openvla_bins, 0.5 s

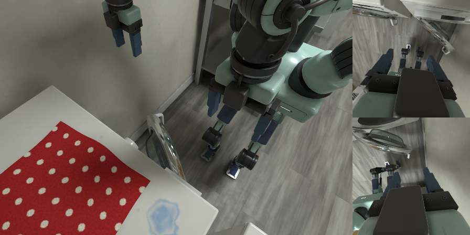R -145 -216 591, -3 56 83, -79 -53 32, 62. L 118 6 394, 3 64 77, -77 -48 42, 90. Camera 1309, 2 -55 -84

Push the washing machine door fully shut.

169 154 208 127 131 135 98 120 145 152 88 155 132 236
